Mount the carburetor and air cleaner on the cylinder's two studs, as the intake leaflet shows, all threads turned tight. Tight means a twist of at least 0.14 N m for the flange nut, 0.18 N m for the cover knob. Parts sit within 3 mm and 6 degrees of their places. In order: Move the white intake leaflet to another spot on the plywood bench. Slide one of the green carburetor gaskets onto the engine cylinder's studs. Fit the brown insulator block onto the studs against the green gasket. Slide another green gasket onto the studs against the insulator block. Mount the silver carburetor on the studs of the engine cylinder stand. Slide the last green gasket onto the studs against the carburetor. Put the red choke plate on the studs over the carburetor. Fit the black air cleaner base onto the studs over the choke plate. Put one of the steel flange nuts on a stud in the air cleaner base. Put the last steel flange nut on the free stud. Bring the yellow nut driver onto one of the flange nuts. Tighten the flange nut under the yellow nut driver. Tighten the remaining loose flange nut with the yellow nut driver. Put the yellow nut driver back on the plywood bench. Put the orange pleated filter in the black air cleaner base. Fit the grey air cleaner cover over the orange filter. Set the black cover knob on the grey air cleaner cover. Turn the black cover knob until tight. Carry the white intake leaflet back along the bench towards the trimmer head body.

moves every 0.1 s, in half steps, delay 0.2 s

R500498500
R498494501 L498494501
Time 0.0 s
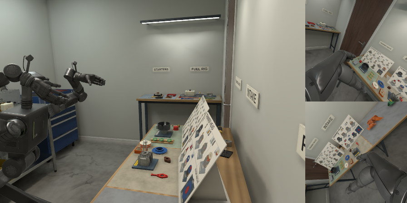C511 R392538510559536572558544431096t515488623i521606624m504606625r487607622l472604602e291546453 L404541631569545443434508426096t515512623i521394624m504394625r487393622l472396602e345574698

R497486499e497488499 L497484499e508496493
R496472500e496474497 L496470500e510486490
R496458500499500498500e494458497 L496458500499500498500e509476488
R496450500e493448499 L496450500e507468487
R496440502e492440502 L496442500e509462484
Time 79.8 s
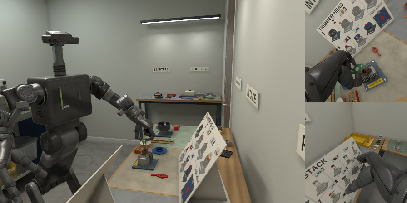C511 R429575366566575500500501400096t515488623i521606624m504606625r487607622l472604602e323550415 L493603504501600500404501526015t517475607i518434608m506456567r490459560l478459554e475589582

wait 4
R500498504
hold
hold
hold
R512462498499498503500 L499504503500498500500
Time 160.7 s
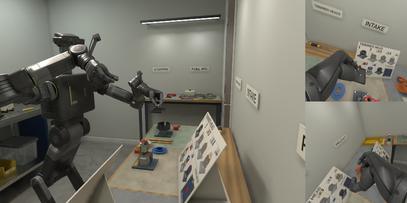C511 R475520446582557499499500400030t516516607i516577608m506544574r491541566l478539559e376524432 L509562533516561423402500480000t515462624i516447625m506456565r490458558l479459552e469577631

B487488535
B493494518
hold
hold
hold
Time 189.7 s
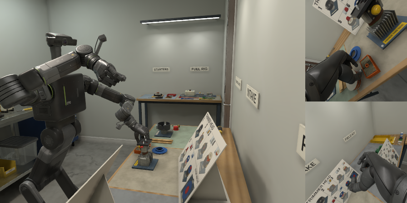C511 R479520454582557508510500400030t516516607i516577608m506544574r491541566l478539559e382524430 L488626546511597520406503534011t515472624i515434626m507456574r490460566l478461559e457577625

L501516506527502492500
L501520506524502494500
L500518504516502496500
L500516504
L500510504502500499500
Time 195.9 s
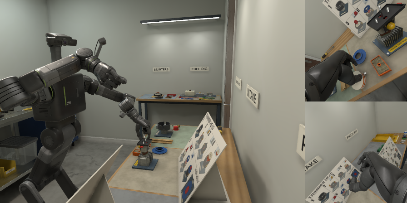C511 R480526461582556516519500402024t516520607i517574608m506544574r491541566l478539559e382528430 L490613550501600502404500529019t515477625i515430625m507457574r491460566l479461559e456574638

R507580596500464500500t500498500i500497500m500500501 L512450592458490511500e442474623
R507582592497464504500t500501500m500500501r500500501 L511452590458490511500e435470615
R509584591498464508500t501504500 L512452592457490510500
R510584588493466513500t501505500 L510454593458492507500
R509584591490466515500t500501500 L510454593458492507500
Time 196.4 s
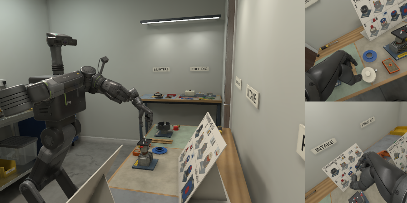C511 R482545485573556538546500411017t516523606i517567608m506544575r490540566l478539559e387534430 L492601570493595469402500522019t515477625i515430625m507457574r491460566l479461559e442567666

R510584588486468517500t500501499i501497499m500500498r500500498l501500499e551518522 L511454590458490507500
R509588586485468518500t500501500i500499500m500500499r499500500l501500500e559512532 L511454590458490507500
R509588584481470520500t500501500i500499500e561512537 L510456588458490507500e424438560
R509588582479470520500t500503499i500498499m500500498r500500498l500500499e567516543 L509456586458492507500e426432552
R509578575478472521500t501501500i500501500m500500501r501500500l500500501e564512547 L508454580459492504500e435432540
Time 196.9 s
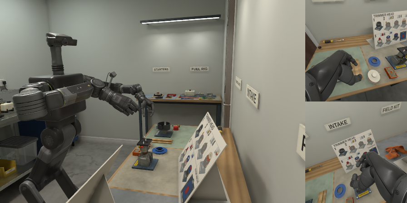C511 R484567506553569549568500427013t517527606i518565607m506544573r490540566l479539559e399539437 L495590590491579439401500514019t515477625i515430625m507457574r491460566l479461559e423555685

R507578567477476520500e561510549 L507462576461492503500e445448528
R508574564476476518500t500500501r500500501l500500501e560510551 L506470556471492502500
R506576565474476519500e563508561 L504482528
R507582567471476518500e565510569
R507588567469476519500
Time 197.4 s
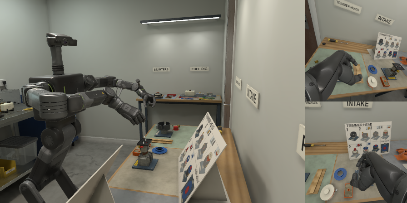C511 R486586524530585543582500443012t518528606i518566607m506544574r490540566l479539560e414542449 L498580607494558419400500507019t515477625i515430625m507457574r491460566l479461559e412543692

R507586567468478517500
R507588567467478516500
R506590565467478514500e554524598
R505594559467480511500e544524592
R502586545477484508500
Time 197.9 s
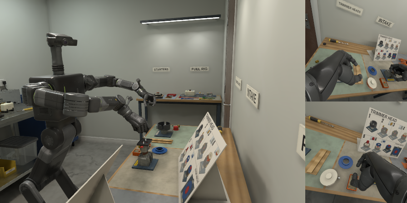C511 R488608539510597524592500460012t517528607i518566608m506544574r490540566l478539560e429547468 L498580607494558419400500507019t515477625i515430625m507457574r491460566l479461559e412544692

R500574525486490503500
R499548510
R498522501
hold
hold
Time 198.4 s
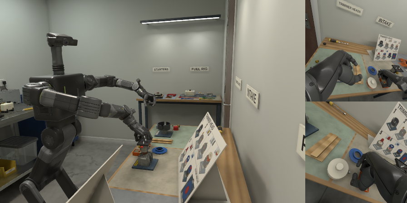C511 R488626546503599510595500469012t517528607i518566608m506544574r490540566l478539560e433553479 L498580607494558418400500507019t515477625i515430625m507457574r491460566l479461559e412544692

hold
hold
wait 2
R496496497 L496496493
hold
hold
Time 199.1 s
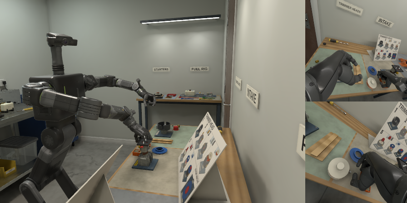C511 R488626547504599510595500469012t517528607i518566607m506544574r490540566l478539560e433553479 L498580607494558419400500507019t515477625i515430625m507457574r491460566l479461559e412544692

hold
R499512498
R500528500
R499540503e501518515
R500540504498500501500e502520520
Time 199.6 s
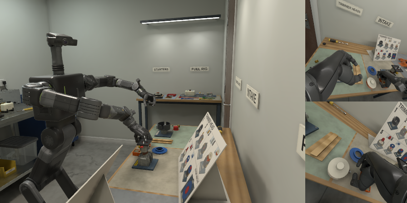C511 R488628546504599510595500469012t517528607i518566607m506544574r490540566l478539560e433555480 L498580606494558418400500507019t515477625i515430625m507457574r491460566l479461559e412544692

R500534504e502520520
R497528504e501518513
R498516501
R497508499
R499502498 L496496497
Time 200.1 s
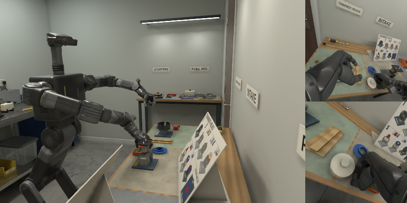C511 R489636548503600509595500469012t517528607i518566608m506544574r490540566l478539560e433559483 L498580606494558418400500507019t515477625i515430625m507457574r491460566l479461559e412544692

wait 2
Rt500499500
hold
R498498501496500502500
R497498504490500503500
R497498506489500504500
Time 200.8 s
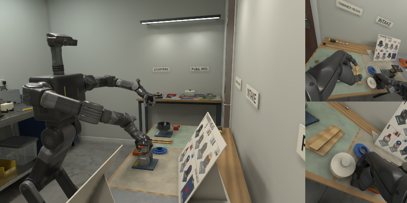C511 R489636548502600508595500469012t517528606i518566607m506544574r490540566l478539560e433559483 L498580606494558419400500507019t515477625i515430625m507457574r491460566l479461559e412544692

R497500504492500502500
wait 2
Ri499501501
Rt500501500
hold
Rt500503500i500498501
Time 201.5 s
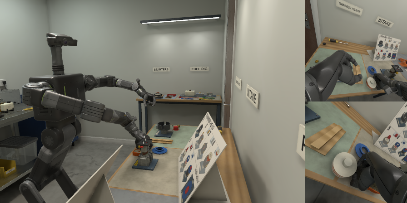C511 R489636548501600503595500469012t517528606i517566607m506544574r490540566l478539560e434558487 L497580606494558418400500507019t515477625i515430625m507457574r491460566l479461559e412544692

Rt500505500i500496501
Ri500495500
R497502499i500495500
Rt500502500i500495500
hold
R497500499t500502500i500496500
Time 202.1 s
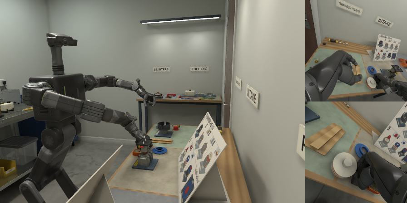C511 R489636548501600503595500469004t517533606i518560607m506544574r490540566l478539560e434558487 L497580606494558418400500507019t515477625i515430625m507457574r491460566l479461559e412544692

Rt500503500i500496501
Rt501500500i500500501
Rt500500499i500499499m500500499
Rt501502498i501497498m500500497r500500497l501500497
hold
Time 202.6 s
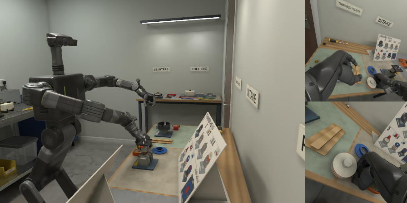C511 R489636548501600503595500469002t518534607i518558608m506544574r490540566l478539560e434558487 L497580606494558418400500507019t515477625i515430625m507457574r491460566l479461559e412544692

Rt500504499m500500497r500500497
Rm500500497r500500497l500500498
Ri500497500m500500497l500500498
Rm500500497r500500497l500500498
R496496497m500500497r500501497l501501498
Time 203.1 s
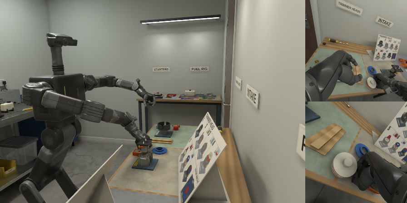C511 R489637548501600503595500469000t517535606i519557607m507544569r490540561l479539556e434558487 L497580606494558418400500507019t515477625i515430625m507457574r491460566l479461559e412544692

R496490497
R497484495t501503498i501497498m500500497l500501498
R498478492m500501498r499501499
R497476490t500502499i500498499m500501500
R494476489m500500502r500501501l500500501
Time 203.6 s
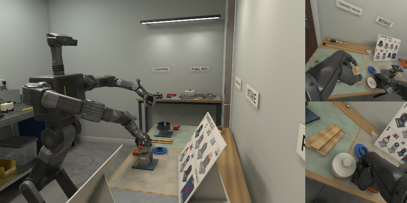C511 R488634548501600503595500469000t518535606i519556607m507544565r490541558l479540553e434557486 L498580606494558418400500507019t515477625i515430625m507457574r491460566l479461559e412544692

R495480491r500500502
Rt501502499l500500502
R499494498
hold
hold
